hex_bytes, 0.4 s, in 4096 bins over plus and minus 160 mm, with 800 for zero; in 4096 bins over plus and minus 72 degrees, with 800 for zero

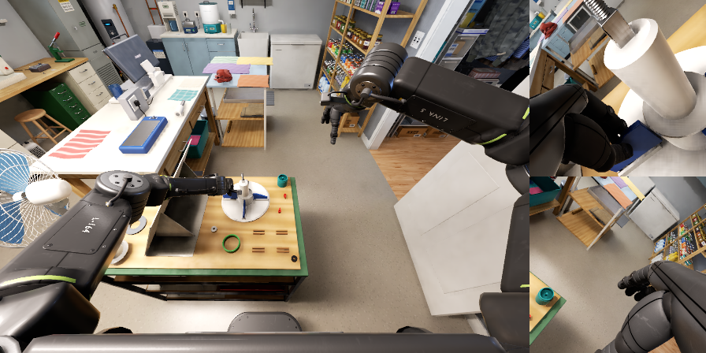R 182 290 430, 0 100 0, 0 0 100, 81, tips 13 -10 103, 18 89 104, 3 89 105, -11 90 102, -24 88 86. L -161 679 491, 0 100 0, -1 0 -100, 1, tips 12 -31 104, 20 -44 106, 4 -45 105, -9 -36 47, -18 -36 42. Base. Head 0 49. Camera 757, 0 75 66, 100 0 0

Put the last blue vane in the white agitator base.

8008008008008008000008008008008008008008008008008008008008008008008097E689D83A80E7DBFFF800800800800800800800800800800800800800800800800800800800800
